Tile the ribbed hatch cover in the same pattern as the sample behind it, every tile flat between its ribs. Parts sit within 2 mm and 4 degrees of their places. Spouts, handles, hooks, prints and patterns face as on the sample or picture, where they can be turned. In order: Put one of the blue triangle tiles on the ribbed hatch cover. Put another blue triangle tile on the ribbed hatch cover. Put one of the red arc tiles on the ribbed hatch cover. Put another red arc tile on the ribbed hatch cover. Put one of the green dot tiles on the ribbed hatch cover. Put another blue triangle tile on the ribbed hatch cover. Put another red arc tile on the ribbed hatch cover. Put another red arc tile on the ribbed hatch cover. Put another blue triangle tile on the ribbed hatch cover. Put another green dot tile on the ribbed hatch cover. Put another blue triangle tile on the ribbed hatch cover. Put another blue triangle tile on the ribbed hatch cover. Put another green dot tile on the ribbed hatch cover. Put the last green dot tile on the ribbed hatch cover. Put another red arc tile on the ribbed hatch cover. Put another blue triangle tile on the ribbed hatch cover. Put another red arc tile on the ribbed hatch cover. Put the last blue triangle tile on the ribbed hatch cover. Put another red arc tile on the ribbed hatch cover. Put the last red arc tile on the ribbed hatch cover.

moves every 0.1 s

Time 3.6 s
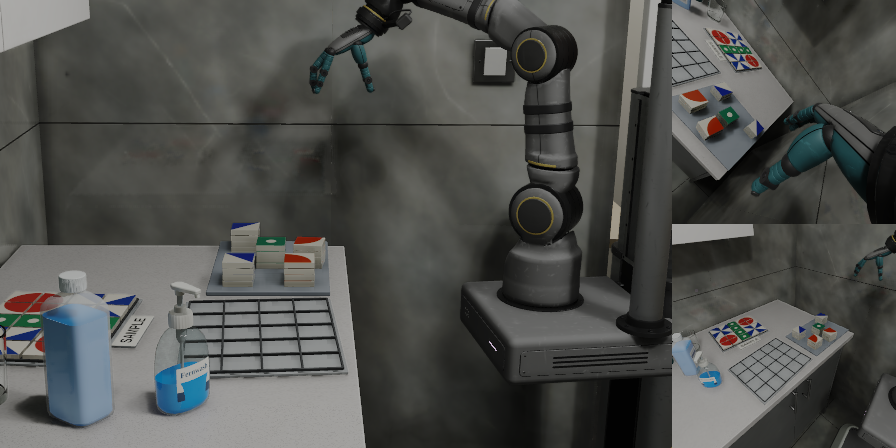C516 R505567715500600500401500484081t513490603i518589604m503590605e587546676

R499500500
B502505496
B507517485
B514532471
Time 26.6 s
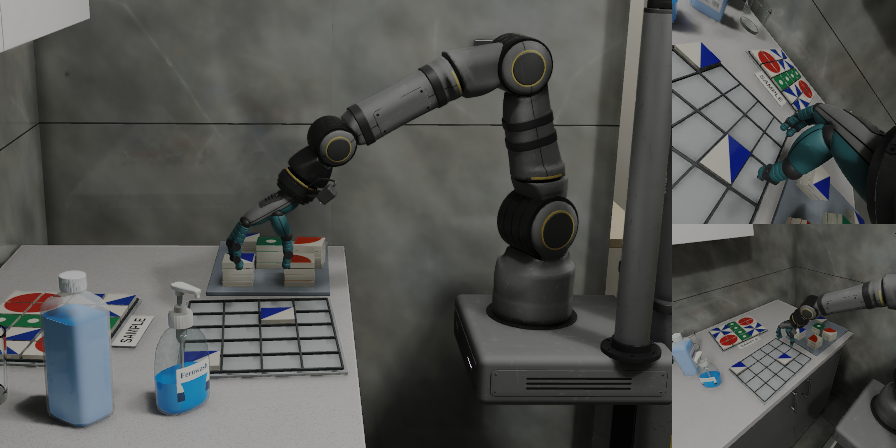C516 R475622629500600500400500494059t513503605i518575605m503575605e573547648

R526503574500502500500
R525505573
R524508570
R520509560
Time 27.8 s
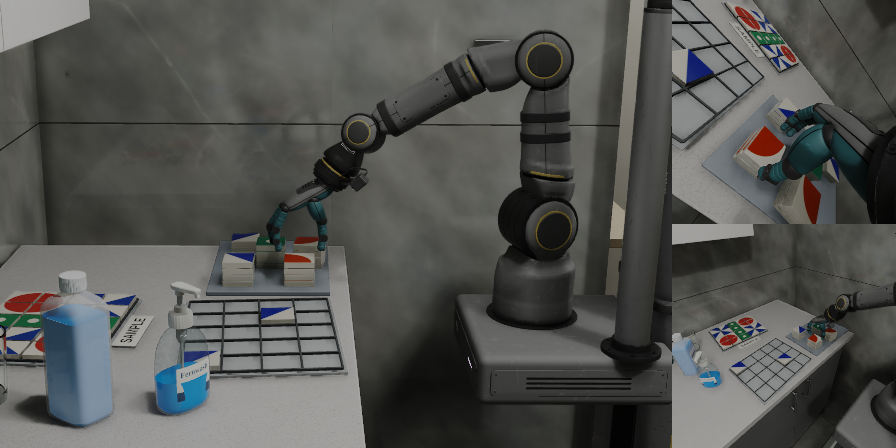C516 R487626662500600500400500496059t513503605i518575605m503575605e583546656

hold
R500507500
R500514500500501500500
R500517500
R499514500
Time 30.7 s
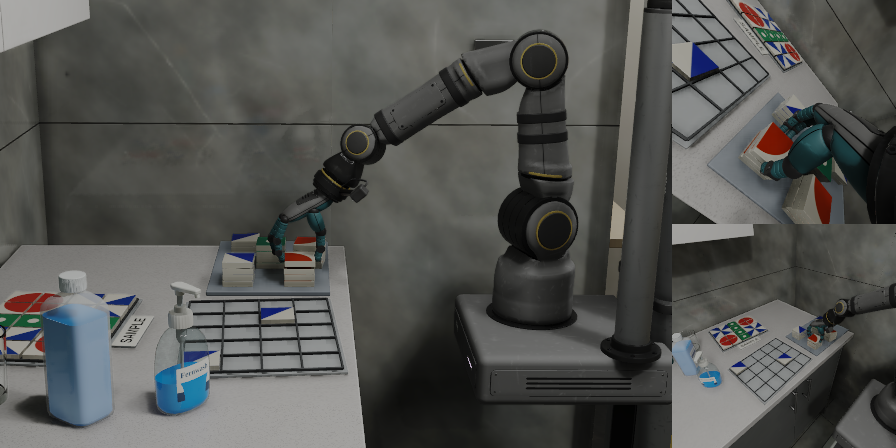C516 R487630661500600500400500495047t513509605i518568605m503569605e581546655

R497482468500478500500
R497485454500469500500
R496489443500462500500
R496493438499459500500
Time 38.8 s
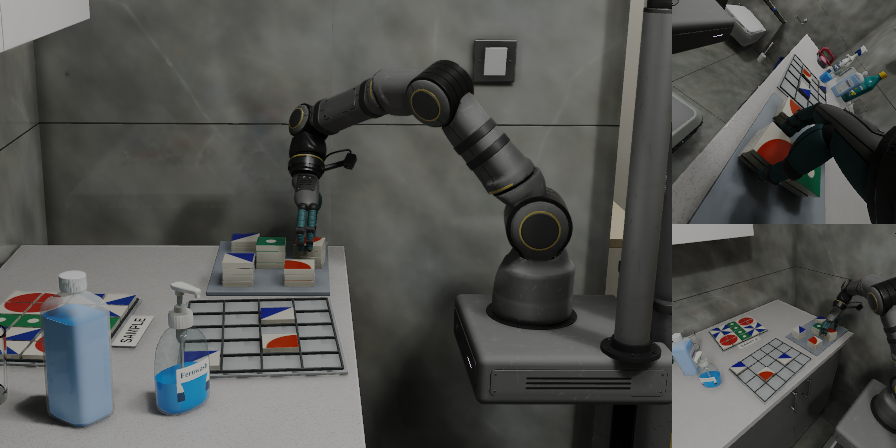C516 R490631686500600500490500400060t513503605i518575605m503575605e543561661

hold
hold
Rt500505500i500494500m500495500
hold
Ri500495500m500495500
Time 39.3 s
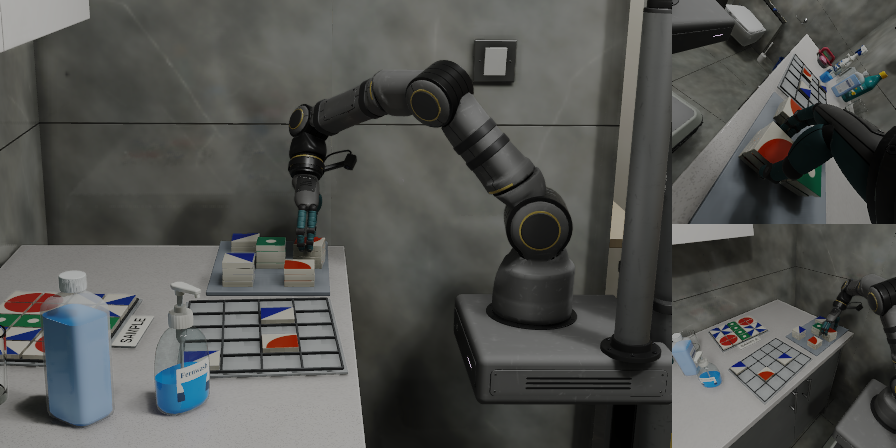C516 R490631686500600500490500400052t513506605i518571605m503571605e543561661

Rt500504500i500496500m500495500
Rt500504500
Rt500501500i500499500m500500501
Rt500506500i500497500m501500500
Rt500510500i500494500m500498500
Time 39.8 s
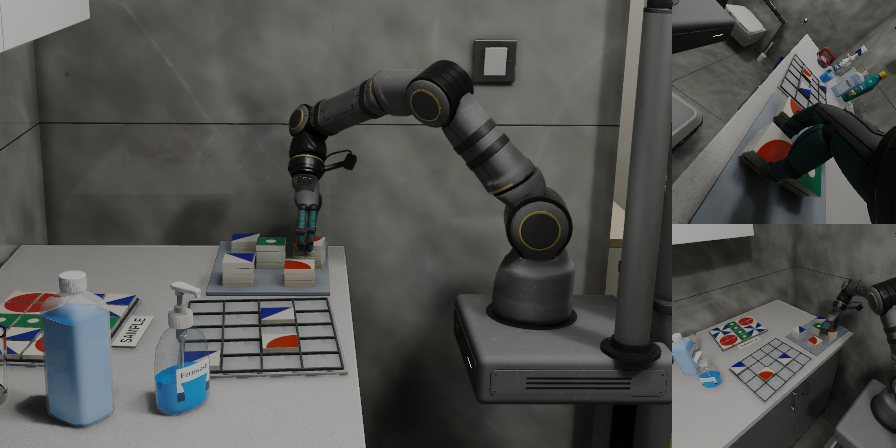C516 R490631686500600500490500400049t513508605i518569605m503569605e543561661

R500495499t500511499m500497499
R500486499t501511499i500492499m500495499
R499478493500502500500
R499476484500506500500
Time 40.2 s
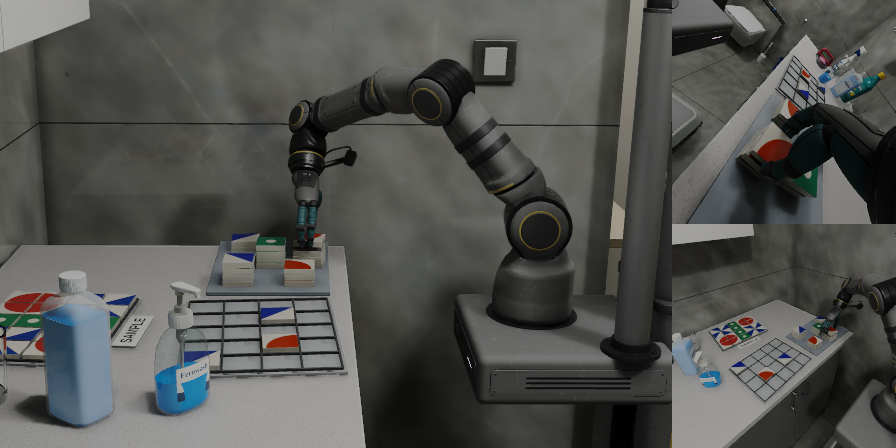C516 R490628686500600500490500401047t513509605i518568605m504568605e544560661

R498479468500512500500
R497484452500518500500
R496489438500522500500
R496494430500525500500
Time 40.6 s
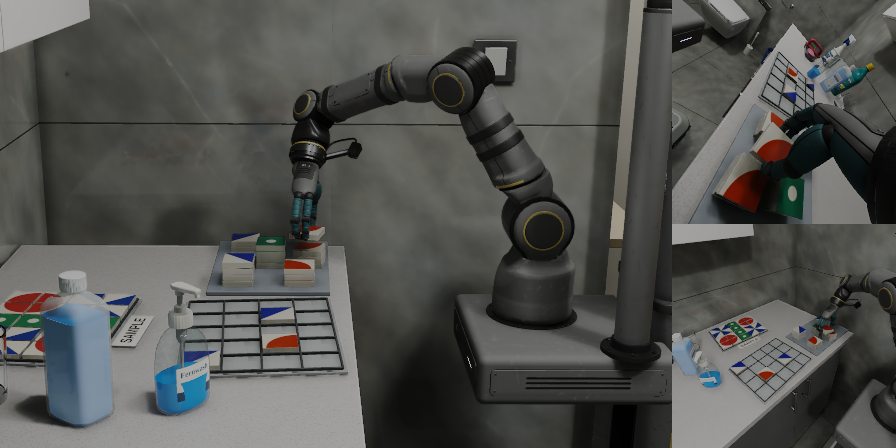C516 R489623677500600500478500402047t513509605i518568605m504568605e553554656

R496497426500527500500
R496499425499528500500
R496499424499528500500
R496499424499528500500
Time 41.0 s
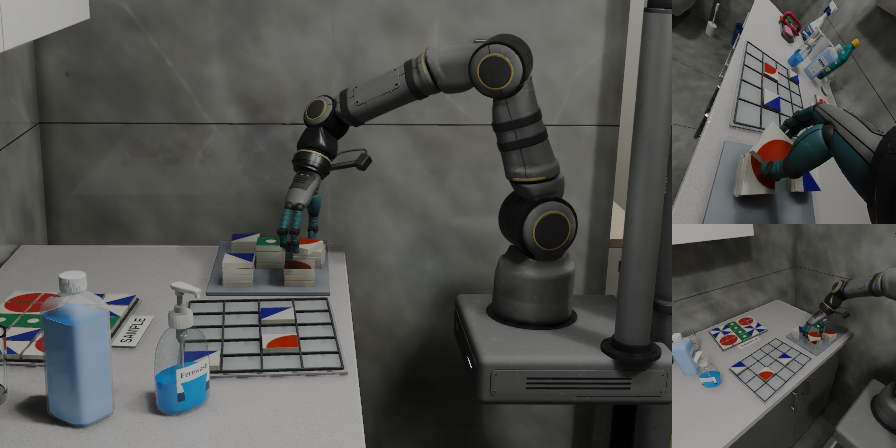C516 R488622655500600501453501412047t513509605i518568605m504568605e568548652

R495499424499528500500
R495499424499528500500
R495499425499528501500
R495500425500528501500
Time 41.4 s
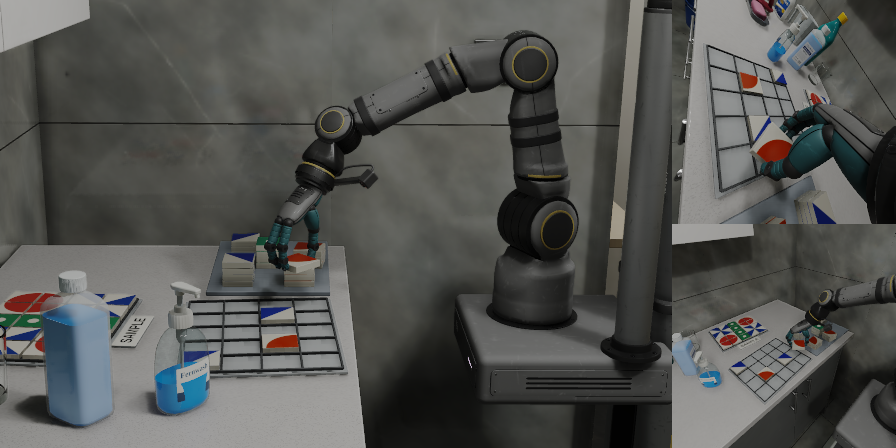C516 R487623632501600501430501429047t513509605i518568605m504568605e576547652

R495503424500528501500
R495507424499528501500
R495512423498528501500
R495516422498528502500
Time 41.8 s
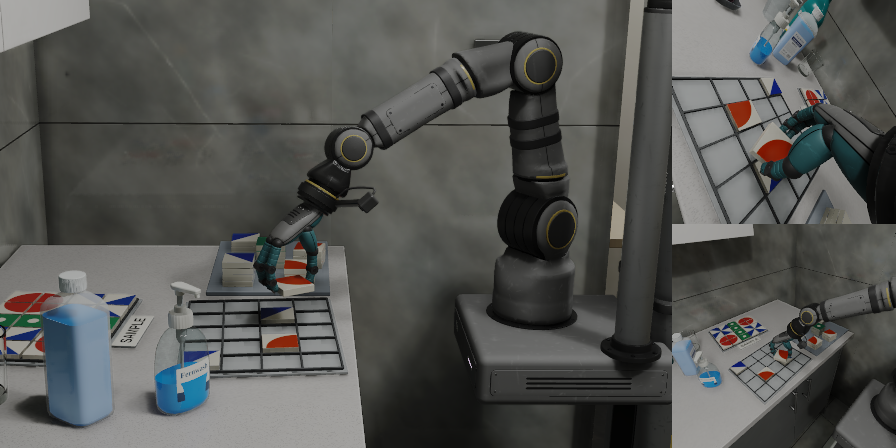C516 R486624610501600502412502452047t513509605i518568605m504568605e574547647

R495521424498527501500e479512453
R495523427499527502500e481517444
R496523438499523502500
R496521454499518502500
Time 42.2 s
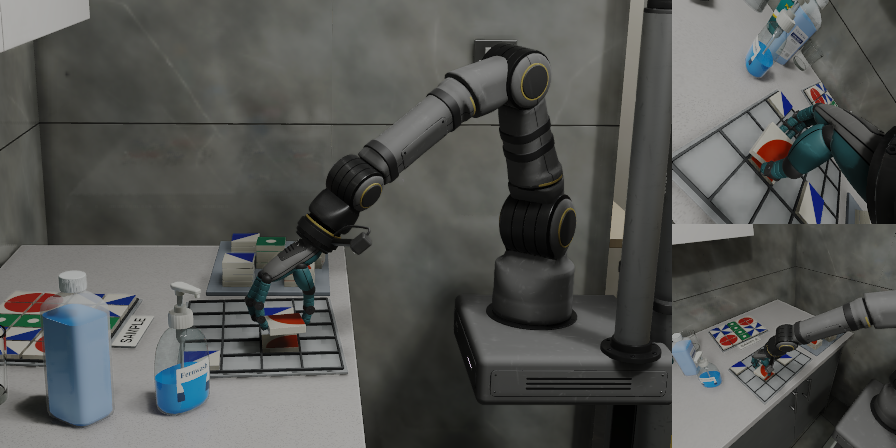C516 R484630587501600501403502477047t513509605i518568605m504568605e568551633

R497516472499512501500
R498510486
hold
R500502499
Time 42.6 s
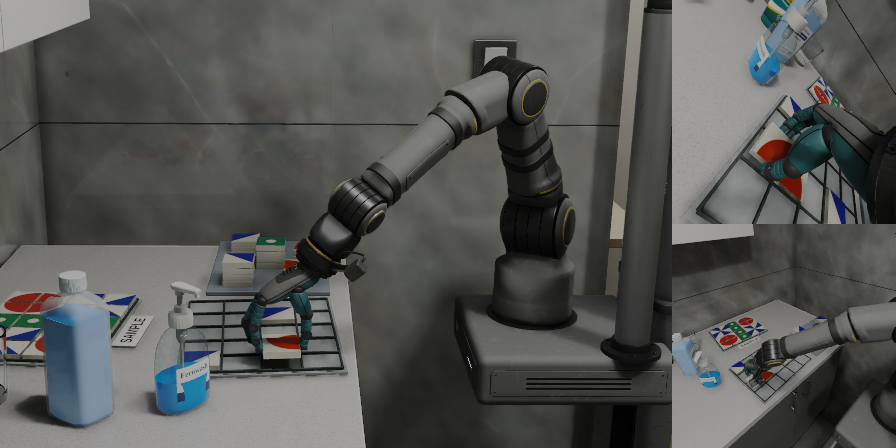C516 R484635578500600500400500490047t513509605i518568605m504568605e566554625

hold
hold
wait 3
R499499502
hold
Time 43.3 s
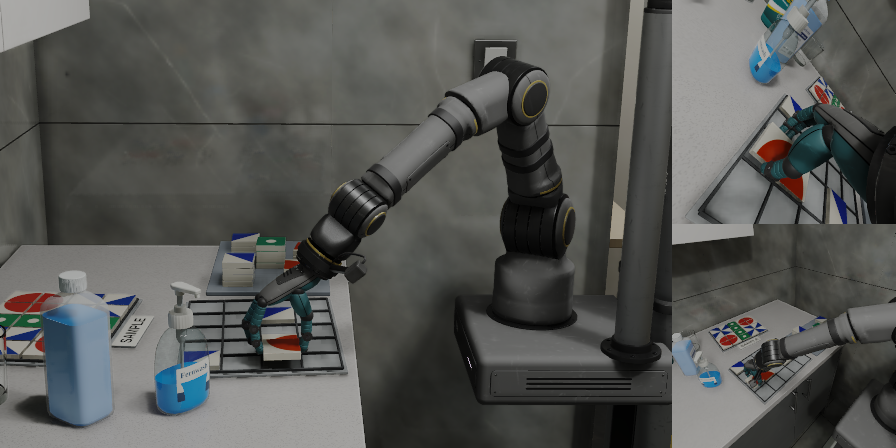C516 R484636578500600500400500491047t513509605i518568605m504568605e566555625

hold
hold
R500504501
R501509501
R501511501
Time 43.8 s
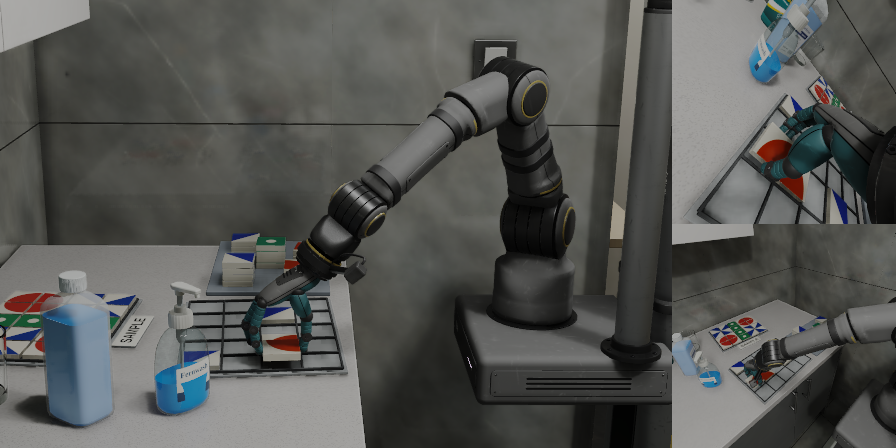C516 R484637578500600500400500491047t513509605i518568605m504568605e566555625

R500510501
R500507502
hold
hold
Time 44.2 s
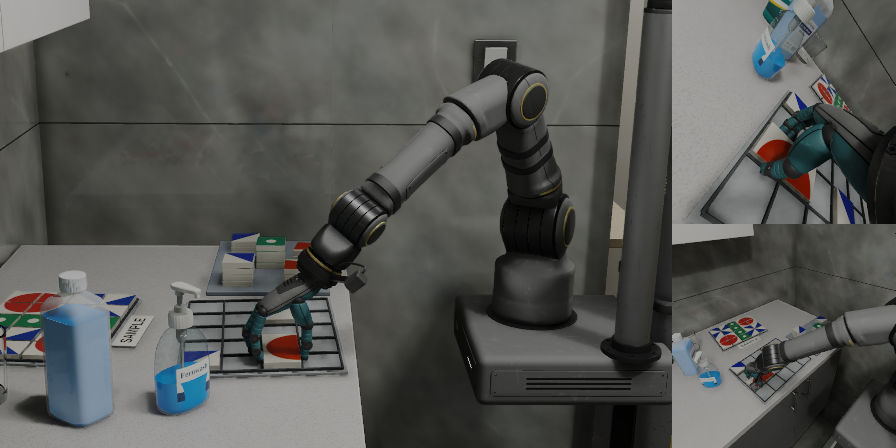C516 R484639578500600500400500491047t513509605i518568605m504568605e566555624

R500500501
hold
hold
Rt501506500i500497500m500498500
Rt500501500i500500501m500500501
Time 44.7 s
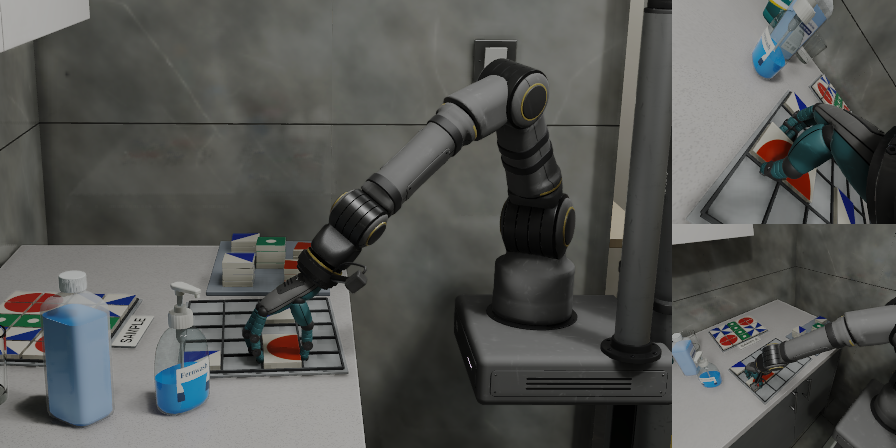C516 R484639578500600500400500491047t513508605i518568605m504568605e566555624

Rt500499500i500501500m500501500
Rt500498500i500501500m500502500
Rt500498500i500502500m500502500
Rt500497500i500503500m500503500
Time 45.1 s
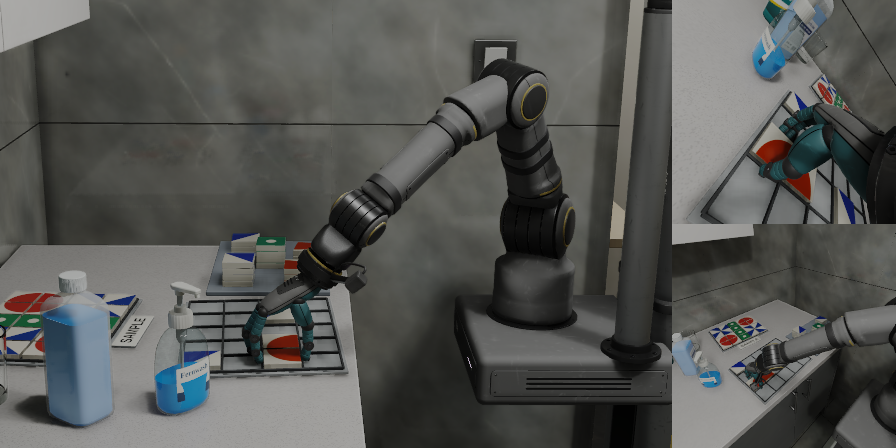C516 R484639578500600500400500491051t513506605i518570606m504570605e566555624

Rt500496500i500506500m500505500
Rt500497500
hold
Ri499501500
R499492503
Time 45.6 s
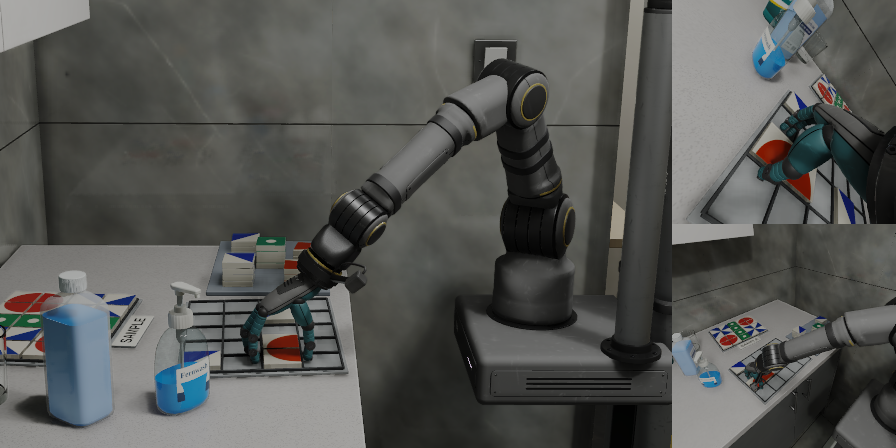C516 R484639578500600500400500491060t513503605i518575606m504575605e566555624

R499478507
R498466519500501500500
R497461536
R495463553
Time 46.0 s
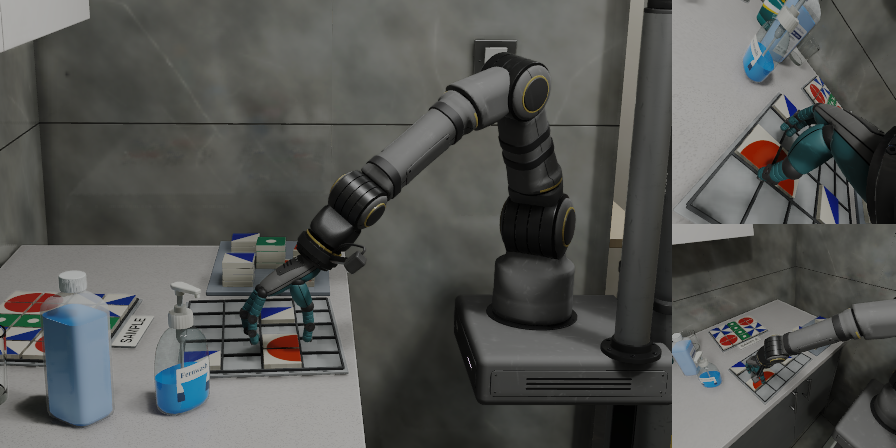C516 R484632582500600500400500491060t513503605i517576606m504575605e568553629

R493469567500501500500
R492476575500502500500
R492483578
R492489580
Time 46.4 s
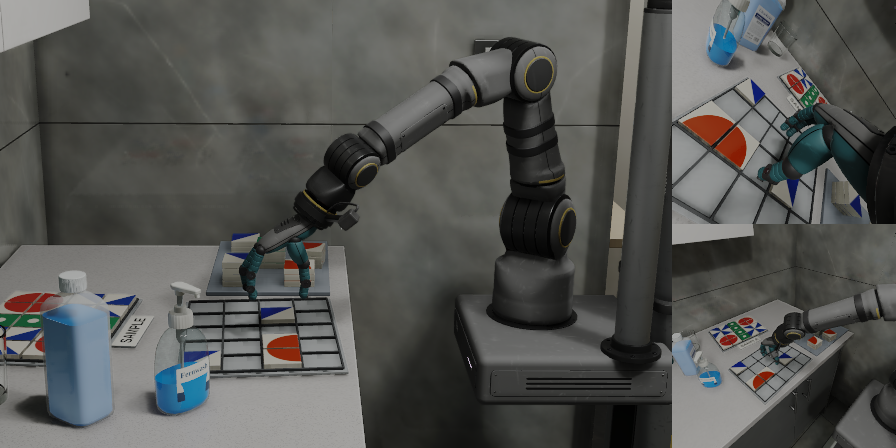C516 R481624602500600500400500493060t513503605i517576606m504575605e572548641

R492494580501502500500
R492497580
R492499580500502500500
R492500580500502500500
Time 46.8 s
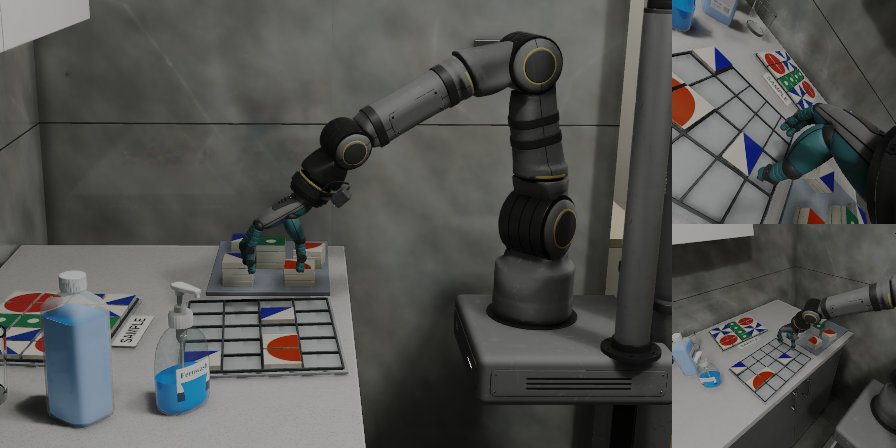C516 R479622625500600500400500494060t513503605i517576606m504575605e576547649

R492500581
R492500581
R492500581501502500500
R492501581
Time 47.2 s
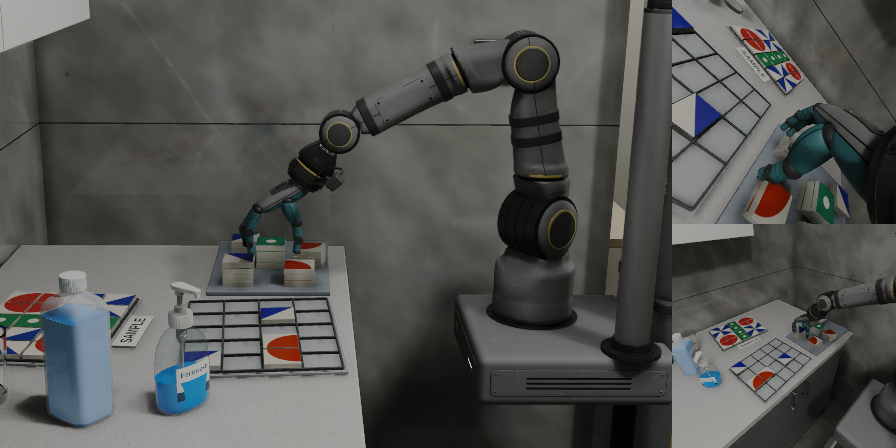C516 R477622649500600499400500496060t513503605i517576606m504575605e576547652

R492503580
R492505579500501500500
R492507576500501500500
R493509565500501501500
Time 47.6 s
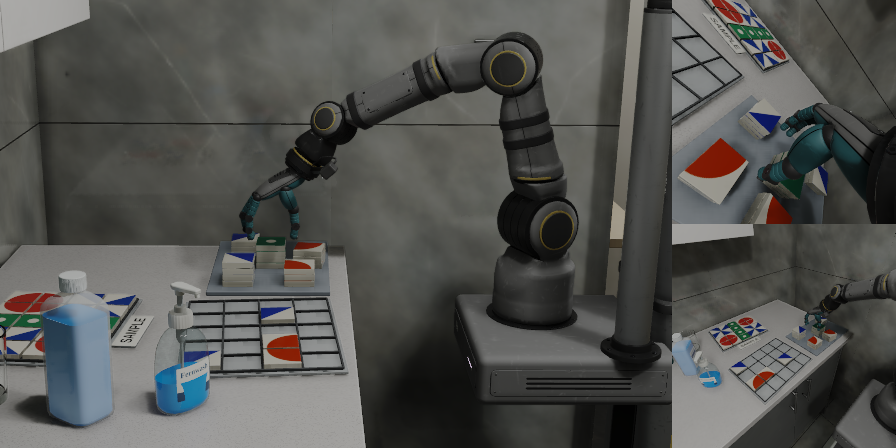C516 R475623673501600499400501498060t513503605i517576606m504575605e569548651

R495509549
R497508531
R498505516
hold
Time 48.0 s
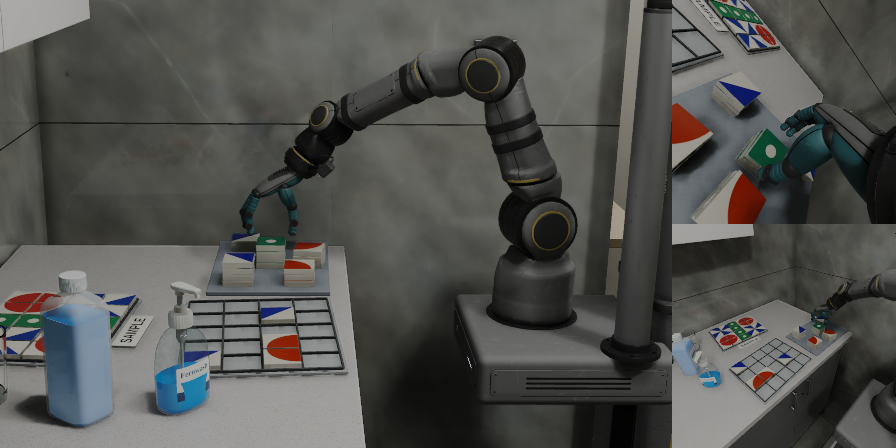C516 R473626685500600500400500498060t513503605i517576606m504575605e562550652

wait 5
R500500500
hold
hold
R500507500e496501496
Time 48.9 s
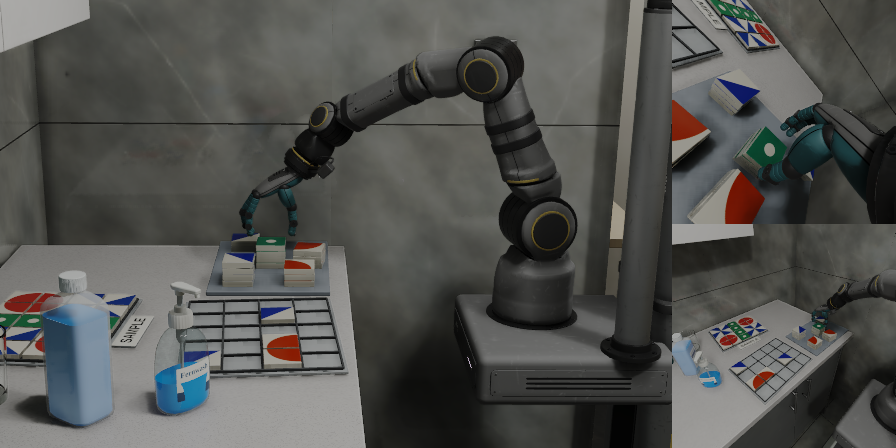C516 R473626686500600500400500498060t513503605i517576606m504575605e562550652

R500514500
R500516500
R499513500
R500508500
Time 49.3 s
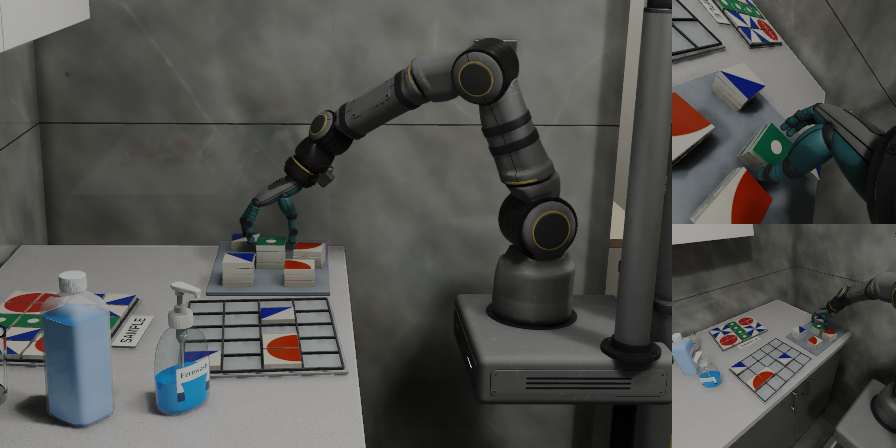C516 R473630686500600500400500498060t513503605i517576606m504575605e560551652

hold
hold
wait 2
Rt500504500i500496500m500495500
Ri500491500
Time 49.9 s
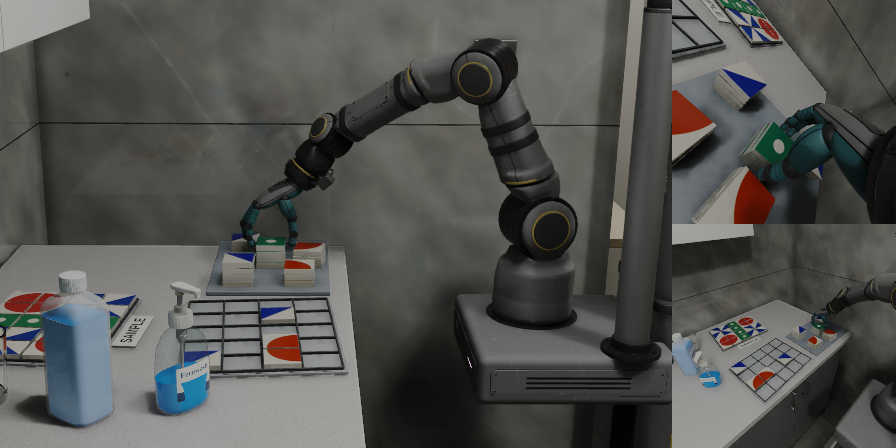C516 R473631685500600500400500498058t513504605i517575606m504574605e560551652

Rt500504500i500497500m500495500
Rt500504500i500496500m500495500
Rt499504500i500497500
Rt499500500m500499500
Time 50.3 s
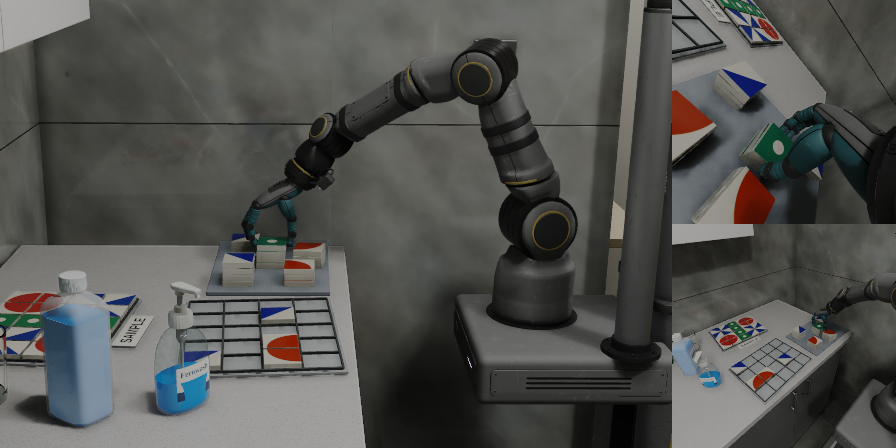C516 R473631685500600500400500498049t513507605i517569606m504568605e560551652

Rt500503500i500499500
Rt501508499i500497499m500498499
Rt501512499i500495499m500497499
Rt501510499m500496499
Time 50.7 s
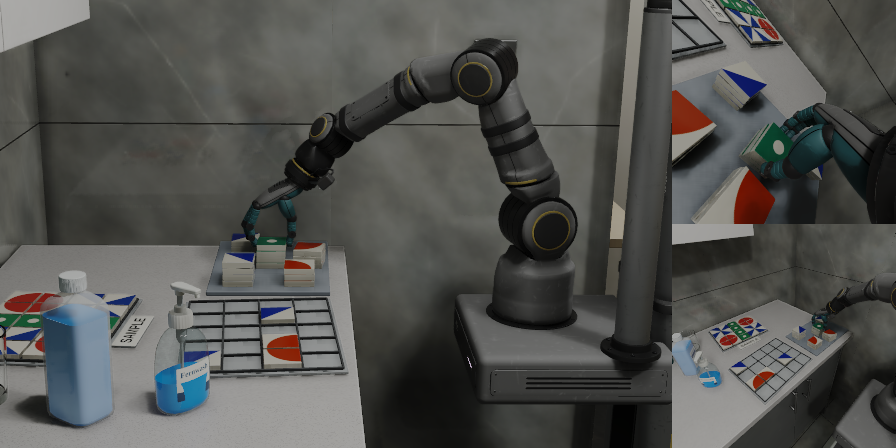C516 R473631685500600500400500498047t513509604i517568605m504569605e560551652

R499494498t500511499i500492499m500494499
R498485494
R495478481
R491476465500499500500
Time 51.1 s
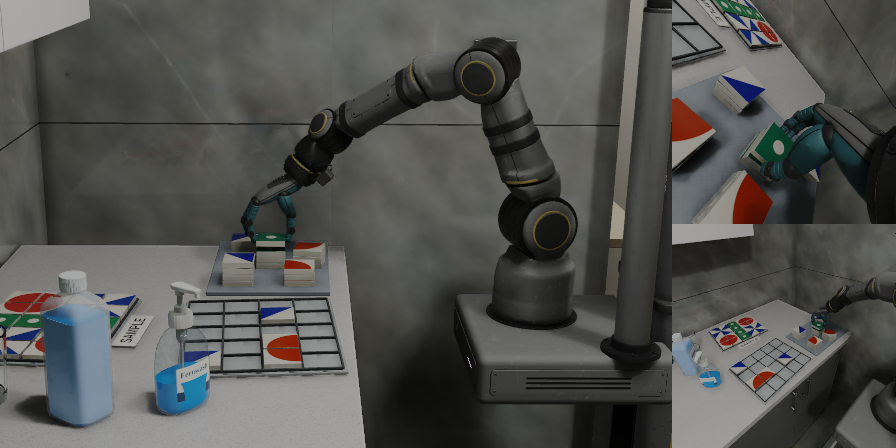C516 R473629685500600500400500498046t513509604i518568605m504568605e561550651

R487479447
R484484435500498500500
R482490427500498500500
R482494424500498500500
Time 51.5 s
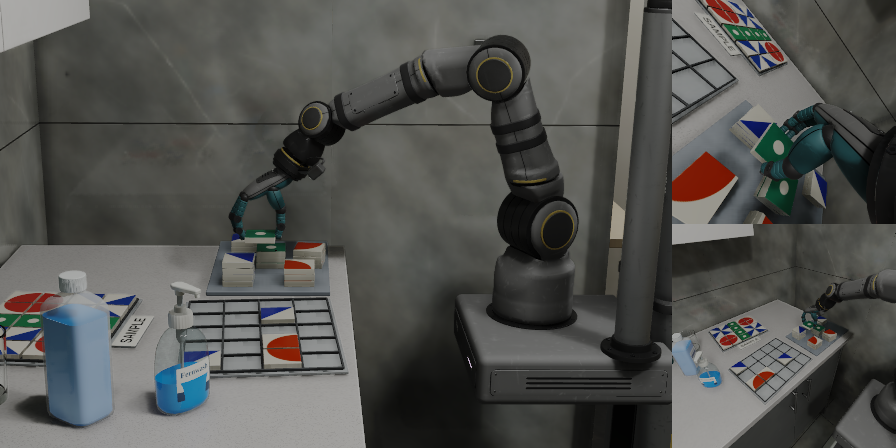C516 R469623667500600500400500497046t513509604i518568605m504568605e565549648

R481498423500498500500
R482500422500498500500
R481503422500498500500
R482508422499498500500e487512465
